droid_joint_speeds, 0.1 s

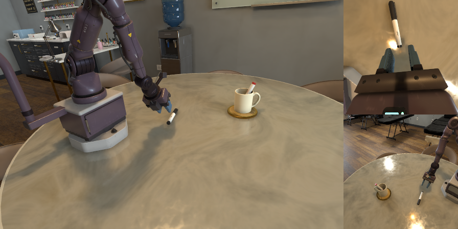R joints 11 41 31 143 -60 -15 -34, 219 182 92, 0 56 -83, 96 24 17, 35. Camera 687 -428 462, -51 72 -47, 84 54 -8

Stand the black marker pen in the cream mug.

[-0.23, 0.04, -0.24, 0.04, 0.20, -0.18, -0.28, 0.62]
